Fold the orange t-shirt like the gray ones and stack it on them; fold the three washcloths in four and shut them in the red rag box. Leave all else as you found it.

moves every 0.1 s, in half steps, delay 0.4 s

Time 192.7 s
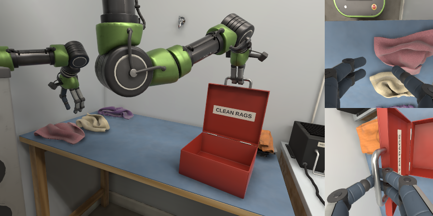C514 R576522434527585545455553428000t500493642i512496644m488496644e483513355 L411563450505599512413499548044t500531646i512470646m488470647e356509380

R513496527
R509496518
R504494509
hold
hold
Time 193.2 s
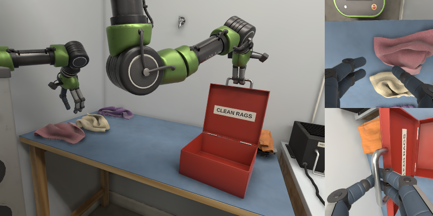C514 R580523440526586544455551427000t500493642i512496645m488496644e489512359 L411563450505599512413499548044t500531646i512470646m488470647e356509380

hold
hold
R499494503t500505499i500501498m500501498
R500492504t500494503i500509502m500510502
R501492506t500485503i500513500m500517501
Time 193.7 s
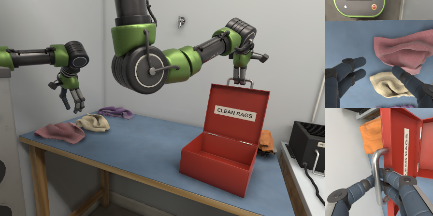C514 R581523442526586544455551427000t500493642i512497645m488496645e490512360 L411563450505599512413499548044t500531646i512470646m488470647e356509380

R501492506t500486503i500516501m500516501
R501494506498500501500t500492501i500515500m500514500
R503494505t500500501i500510501m500506501
R503496505t500503501i500503501
R502496504i500499500m500499500
R501498502t500501500i500498500m500499500
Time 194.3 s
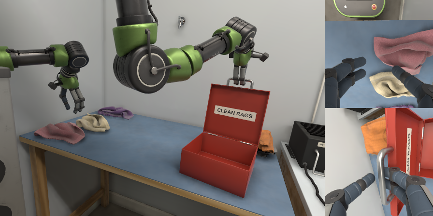C514 R582522443527586544455552427014t500481645i512512646m488513646e491511361 L411563450505599512413499548044t500531646i512470646m488470647e356509380

hold
Ri500499500
hold
hold
hold
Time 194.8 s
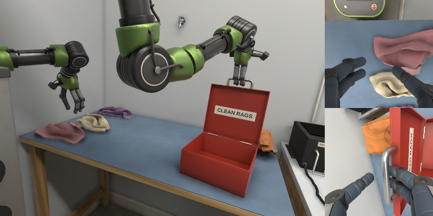C514 R582521445526586544455551427017t500483646i512517646m488517647e492511362 L411563450505599512413499548044t500531646i512470646m488470647e356509380

hold
R496496497
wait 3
R496496495t500496500i500504500m500504500 Lt500499500
R494492492t500487500i500513500m500513500 Lt500495499i500503500m500503500
R493488490t500487500i500513500m500513500 Lt500498500i500502500m500502500
R492486488 Lt500496499i500503500m500503500
R491486486 Lt500501500i500501500m500500501
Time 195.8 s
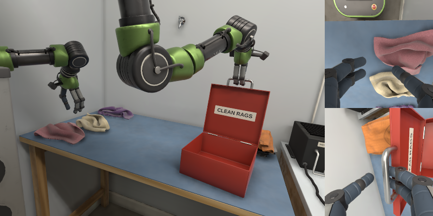C514 R582521444526586543455551427018t500482646i512517646m488517647e492511362 L411563450505599512413499548044t500531646i512470646m488470647e356509380

R491488486 Lm500499500
R491488486 Li500499500m500499500
R492486488
R494480492
R495472494
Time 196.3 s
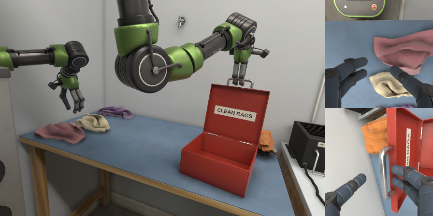C514 R581519442526586543455551427043t500469646i512530647m488530647e491511361 L411563450505599512413499548039t500528645i512473646m488472647e356509380

R496460495
R493452495 L499500498
R480454490498496501500 L497508499500498500500
R464462484497490504500 L496516500498498501500
R447470477495486504500 L494524501
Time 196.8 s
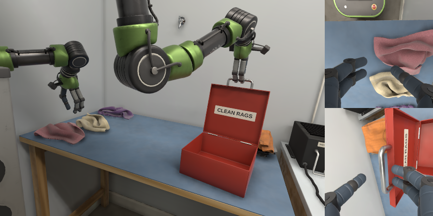C514 R580515441526586543455551427044t500469646i512530647m488530647e491511361 L411563450505599512413499548040t500529645i512472646m488472647e356509380

R436476473495484504500 L493530503496498502500
R429480472494482505500 L493534503496496502500
R422488473494480505500 L493538503495496503500
R415500477494480505500 L493540503494496501500
R410514479494480505500 L493542503494496501500
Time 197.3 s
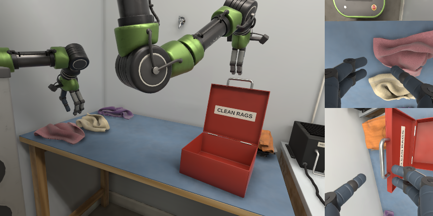C514 R573508438522587543459549423044t500469646i512530647m488530647e491512360 L411567450505599511412499548040t500529645i512472646m488472647e357509380

R404530482493480508500 L493544503495496503500
R401544484493480508500 L495546503495496503500
R400558486493480508500 L494548501495496503500
R402568490492478506500 L494550501494496501500
R407574492494478505500 L495550503494496501500
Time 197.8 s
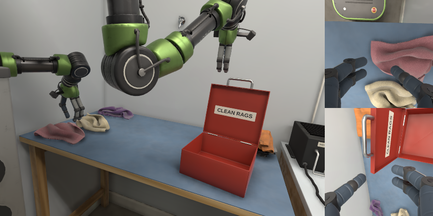C514 R556508434514590542468544416044t500469646i512530647m488530647e483513355 L409575451503600507411500545040t500529645i512472646m488472647e360510381

R413576491495478507500 L495550503495496503500
R422578491495480507500 L494548501495496503500
R428576493495480507500 L496546500
R437576495494482505500 L497544499496498502500
R445576496494482505500 L497542499
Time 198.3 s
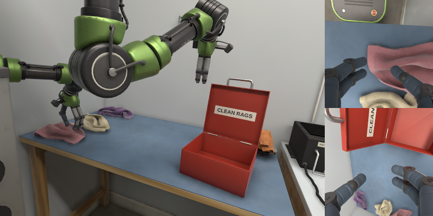C514 R537522432504592538479538410044t500469646i512530647m488530647e470512345 L408585452501600503409500543040t500529645i512472646m488472647e363511383

R451576495494484505500 L497538499498498501500
R458572496495486504500 L497536499
R463566498495488504500 L498532501
R470558497497490504500 L497528499
R479540499497492504500 L499518498
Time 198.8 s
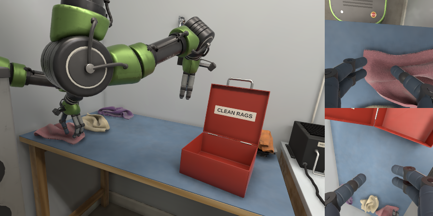C514 R524538431495594534489533406044t500469646i512530647m488530647e463511339 L408594452500600500409500541040t500529645i512472646m488472647e366512386

hold
R496508497500498500500
R499502498
L499504498498500501500
hold
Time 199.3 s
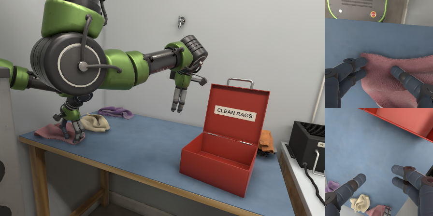C514 R519548431491595531495531405044t500469646i512530647m488530647e462510336 L408599452500600500409500541040t500529645i512472646m488472647e367512387

hold
Li500500501
hold
Lt500495500i500504500m500505500
Li500505500
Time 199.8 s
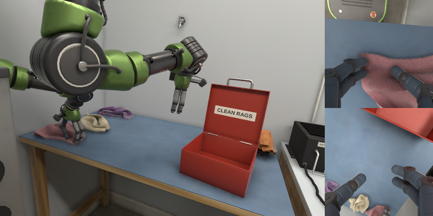C514 R519548431491594531495531405044t500469646i512530647m488530647e462510336 L408599452500600500409500541040t500529645i512472646m488472646e368512387

Li500505500
Lt500495500i500505500m500505500
Li500505500
Lt500496500i500505500m500504500
Lt500496500i500505500m500504500
Lt500496500i500505500m500504500
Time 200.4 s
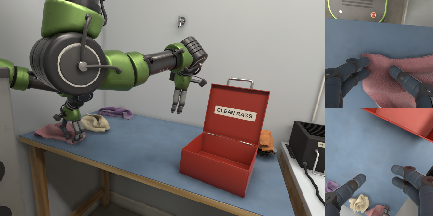C514 R519548431491594532495531405044t500469646i512530647m488530647e462510336 L408599452500600500409500541031t500525645i512477646m488477646e368512387

Lt500496500i500504500m500504500
Lt500496500i500504500m500504500
Lt500496500i500504500m500504500
Lt500496500i500504500m500504500
Lt500496500i500504500m500504500
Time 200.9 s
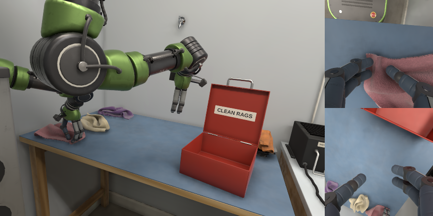C514 R519548431491594532495531405044t500469646i512530647m488530647e462510336 L408599452500600500409500541020t500520645i512483646m488482646e368512387

Lt500496500i500504500m500504500
Lt500496500i500504500m500504500
Lt500496500i500504500m500504500
Lt500496500i500504500m500504500
Lt500496500i500504500m500504500
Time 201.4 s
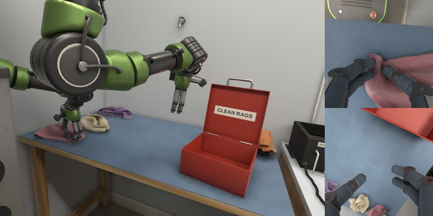C514 R519548431491594532495531405044t500469646i512530647m488530647e462510336 L408599452500600500409500541010t500515645i512488646m488487646e368512387

Lt500496500i500504500m500504500
Lt500501500i500505500m500505500
Li500505500m500505500
L497504499i500506500m500506500
Lt500499500i500506500m500506500
Lt500499500m500507499
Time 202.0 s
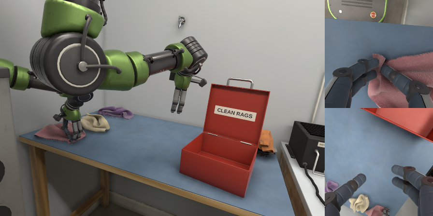C514 R519548431491594532495531405044t500469646i512530647m488530647e462510336 L408599452500600500409500541003t500512646i512493647m488492647e368512387

Lt500490496i500508496m500508496
Lt500479491i500515492m500515492
Lt500472485i500521488m500521488
hold
hold
hold
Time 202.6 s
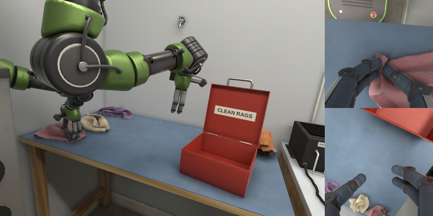C514 R519548431491594532495531405044t500469646i512530647m488530647e462510336 L408599452500600500409500541000t500514646i512497647m488496647e368512387

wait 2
L500486500502504499500
L503470501502508499500
L505452502504510498500
L508442503504512498500
L510436502504514498500
L512430503505516497500
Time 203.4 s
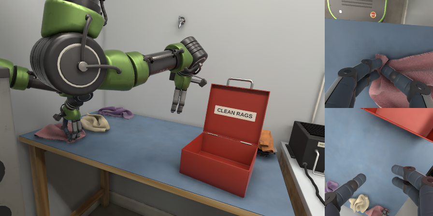C514 R519548431491594531495531405044t500469646i512530647m488530647e462510336 L408597452500600500409500542000t500512645i512498647m488496647e367512387

L513426505505518497500
L516424506506520499500
L519420506509524500500
L521416507512530501500
L524412508513534500500
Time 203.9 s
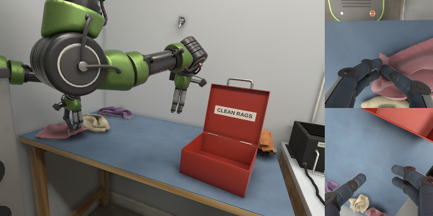C514 R519548431491594531495531405044t500469646i512530647m488530647e462510336 L410585453502600503414500551000t500512645i512498647m488496647e363511384

L527408509513536500500
L532404511515536499500
L535402512516538501500
L537402513516538501500
L542402513516540501500
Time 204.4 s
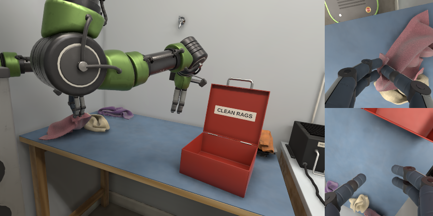C514 R519548431491594531495531405044t500469646i512530647m488530647e462510336 L415568455503599510426495567000t500512645i512498647m488496647e360510382

L545402514516540501500
L547404515516542501500
L551406518518542500500
L553410518518540500500
L553414518516536501500
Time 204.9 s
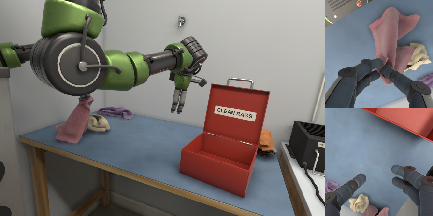C514 R519548431491594531495531405044t500469646i512530647m488530647e462510336 L423548458506598520446487583000t500512645i512498647m488496647e359510384

L556420519514532502500
L561424519512528503500
L564426522511524504500
L567430523509522505500
L569432522509522505500
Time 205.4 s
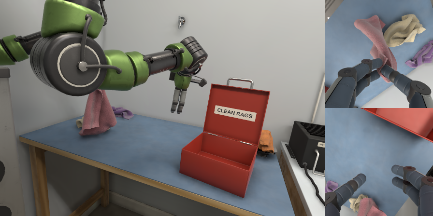C514 R519548431491594531495531405044t500469646i512530647m488530647e462510336 L433530462511595528470477592000t500512645i512498647m488496647e363512388

L571436523509520505500
L573438522509520505500
L573442522508520503500
L571446523508520503500
L571450523508518503500
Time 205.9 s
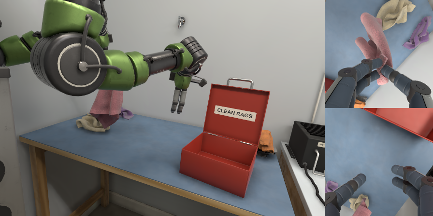C514 R519548431491594531495531405044t500469646i512530647m488530647e462510336 L447517467513594532485470594000t500512645i512498647m488496647e377513396

L569454524508516503500
L569458522508516503500
L566462521508516503500
L562464519506514504500
L560468518506514504500
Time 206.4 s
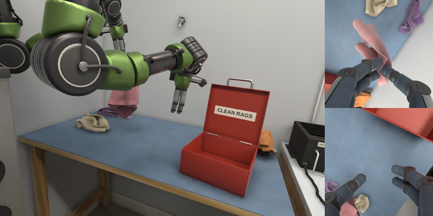C514 R519548431491594531495531405044t500469646i512530647m488530647e462510336 L462506472515592535498464593000t500512645i512498647m488496647e392511404

L555470518505512502500
L550476516505512502500
L534482510
hold
hold
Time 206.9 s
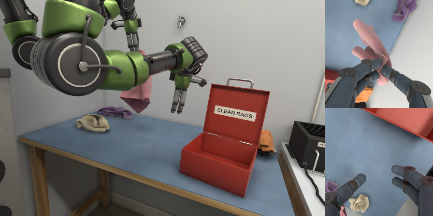C514 R519548431491594531495531405044t500469646i512530647m488530647e462510336 L475499477516591538508461592000t500512645i512498647m488496647e403508409

hold
hold
hold
hold
hold
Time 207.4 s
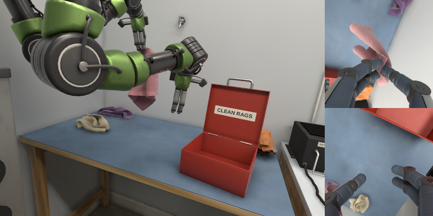C514 R519548431491594531495531405044t500469646i512530647m488530647e462510336 L480497478517591539512459591000t500512645i512498647m488496647e407507411

hold
L495498498
hold
hold
hold
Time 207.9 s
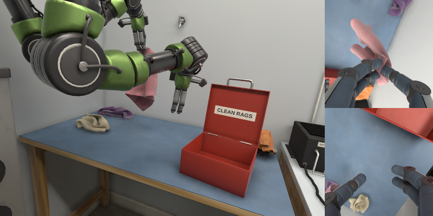C514 R519549431491594531495531405044t500469646i512530647m488530647e462510336 L480497478517591539512459591000t500512645i512498647m488496647e407507411

hold
hold
hold
hold
hold
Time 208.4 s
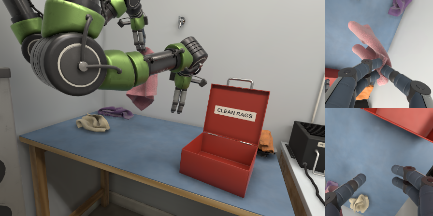C514 R519548431491594531495531405044t500469646i512530647m488530647e462510336 L479497478517591539512459591000t500512645i512498647m488496647e407507411

hold
hold
hold
hold
hold
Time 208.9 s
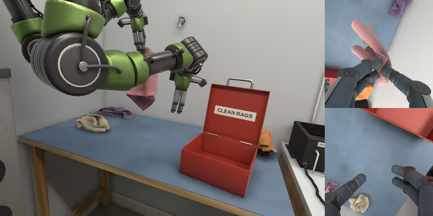C514 R519548431491594531495531405044t500469646i512530647m488530647e462510336 L479497478517591539512459591000t500512645i512498647m488496647e407507411

hold
hold
hold
hold
hold
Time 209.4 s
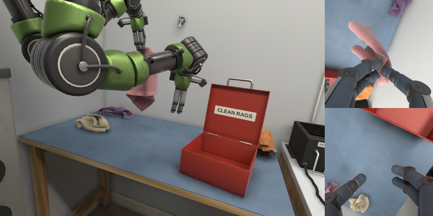C514 R519548431491594531495531405044t500469646i512530647m488530647e462510336 L479497478517591539512459591000t500512645i512498647m488496647e407507411

hold
hold
hold
hold
hold
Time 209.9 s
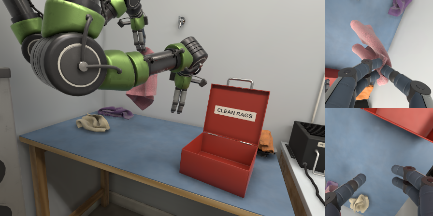C514 R519548431491594531495531405044t500469646i512530647m488530647e462510336 L479497478517591539512459591000t500512645i512498647m488496647e407507411

hold
hold
hold
hold
hold
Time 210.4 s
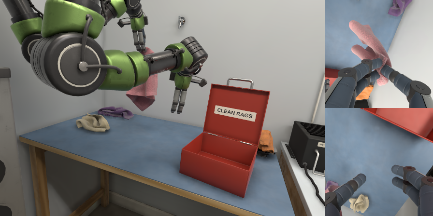C514 R519548431491594531495531405044t500469646i512530647m488530647e462510336 L479497478517591539512459591000t500512645i512498647m488496647e407507411

hold
hold
hold
hold
hold
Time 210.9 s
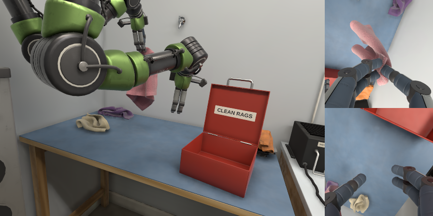C514 R519548431491594531495531405044t500469646i512530647m488530647e462510336 L479497478517591539512459591000t500512645i512498647m488496647e407507411

hold
hold
hold
hold
hold
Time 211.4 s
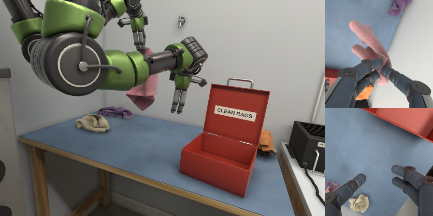C514 R519548431491594531495531405044t500469646i512530647m488530647e462510336 L479497478517591539512459591000t500512645i512498647m488496647e407507411

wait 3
L497516499498500501500
L497534499
L497552499496498500500
L498562496494498501500
L498568496492496502500
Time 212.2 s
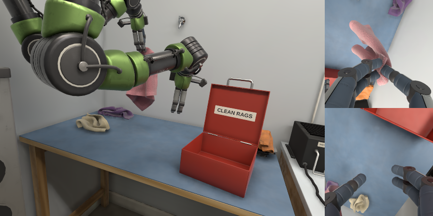C514 R519548431491594531495531405044t500469646i512530647m488530647e462510336 L479497478517591539512459591000t500512645i512498647m488496647e406507411

L497570495
L497574493492496502500
L498576492492496502500
L498580487490496503500
L497582479490492503500
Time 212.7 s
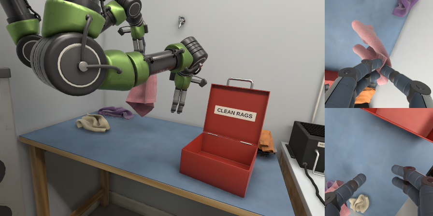C514 R519548431491594531495531405044t500469646i512530647m488530647e462510336 L480508478515592535511463592000t500512645i512498647m488496647e402508409

L495582467491490500500
L496580455491488500500
L495582440489488501500
L494582432489488501500
L492584428488488499500
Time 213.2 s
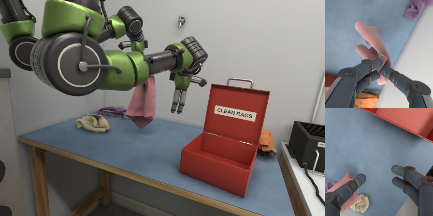C514 R519548431491594531495531405044t500469646i512530647m488530647e462510336 L479524476513595530508469595000t500512645i512498647m488496647e398510407

L490584429488486499500
L489584432487486502500
L486584434487486502500i500520489
L486584434488488503500
L484582435488488503500
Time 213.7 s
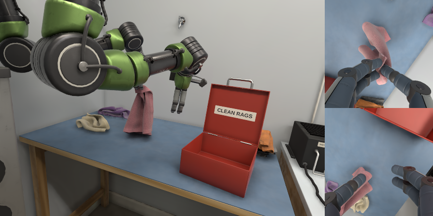C514 R519548431491594531495531405044t500469646i512530647m488530647e462510336 L479541463511596524500476597000t500512645i512498647m488496647e394511403

L482580435488488503500
L480578436487486502500
L477574438487486502500
L476570441487486502500
L475566443488488503500
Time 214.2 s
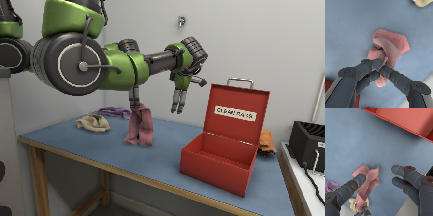C514 R519548431491594531495531405044t500469646i512530647m488530647e462510336 L476558450507598517491483598000t500512645i512498647m488496647e391512400

L473564444488488503500
L471560450488488503500
L469556450488490503500
L469550455490490503500
L471546459491490504500
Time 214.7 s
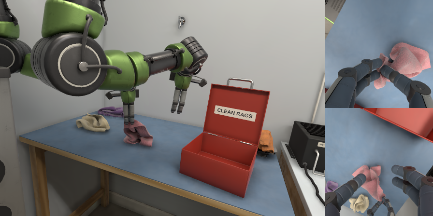C514 R519548431491594531495531405044t500469646i512530647m488530647e462510336 L472573438504599510482491598000t500511645i512498647m488496647e388512399

L473542462491490504500
L474538466493492503500
L481526476
hold
hold
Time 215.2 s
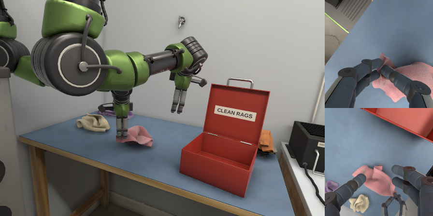C514 R519548431491594531495531405044t500469646i512530647m488530647e462510336 L466584429501600503475497597000t500511645i512498647m488496647e386512398

L496500497
L497498499498500501500
hold
L499498498
hold
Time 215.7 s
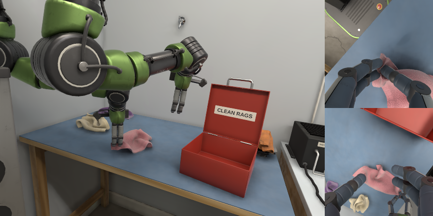C514 R519548431491594531495531405044t500469646i512530647m488530647e462510336 L464588425500600501472499596000t500511645i512498647m488496647e385513397

R497500499t500504500i500496500m500496500 L497500499
R491506504499496498500t500505499i500496499m500496499 L491498500500502500500
R486514509496492497500t500503500i500497500m500497500 L484496503500504500500
R480522514494488496500t500506498i500496499m500496499 L474494506499506498500
R477526518493486495500t500511497i500492498m500492498 L469494509499508498500
R473530522493482495500t500499500i500500501m500500501 L464494509500508500500
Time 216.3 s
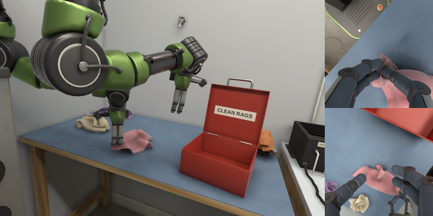C514 R519549431491594531495531405041t500471646i512528647m488528647e462510336 L464588425499600500472500596000t500511645i512498647m488496647e385513397

R470534526492480493500i500502501m500502501 L462494509500510500500
R468538526492478493500 L459492511502510499500
R467540527492478493500t500497501 L457492512502510499500
R467540527492478493500 L454492511500510500500
R467540527490478494500 L456492510500512500500
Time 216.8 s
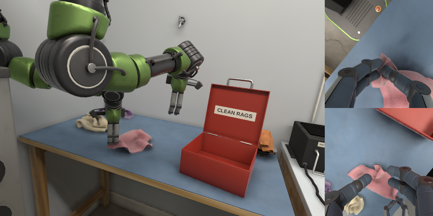C514 R515554434491596527504527404029t500478644i512523646m488523646e465511337 L459587427500600499477500597000t500511645i512498647m488496647e379513397

R467540527490478494500 L456492510500512500500
R468540526490480494500 L456494510500512500500
R469538524492480493500 L461492510500510500500
R471534523493482495500 L464494509500510500500
R474528519493484495500 L468494507
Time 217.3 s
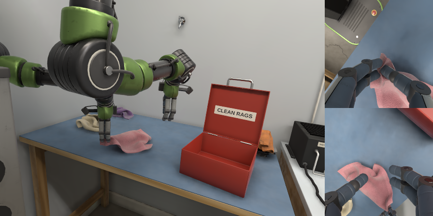C514 R509562440492598519520520404036t500473645i512525646m488526647e470512340 L450586429500600500484500599000t500511645i512498647m488496647e369513395

R479524517496486495500 L472494507502506499500
R485516510
L489498501
L496498500500502500500
hold
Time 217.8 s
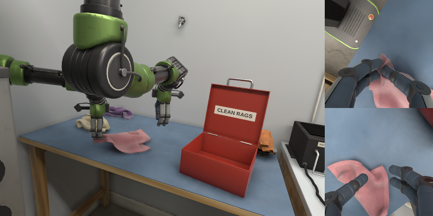C514 R503569445495599512533513407036t500473645i512525646m488526647e474513344 L443585431500600499491501600000t500511645i512498647m488496647e362512393

hold
hold
R488508497497498499500t500503500i500497500m500497500
R476518496496494497500t500504499i500497499m500496499
R465528492495492498500t500503500i500498500m500498500
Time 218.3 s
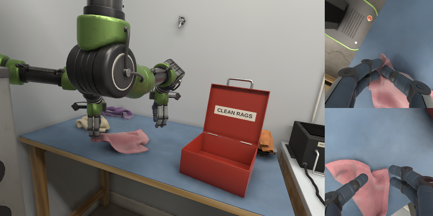C514 R502571446495599512536513408036t500473645i512525646m488526647e474513345 L441585432500600500493500600000t500511645i512498647m488496647e361512392

R458536491495490498500t500505499i500496499m500496499
R455542491495490498500t500499500i500501500m500501500
R454550491494488496500t500499500i500500501m500501500
R456554492494488496500i500501501m500501501
R459558493493486495500t500500501
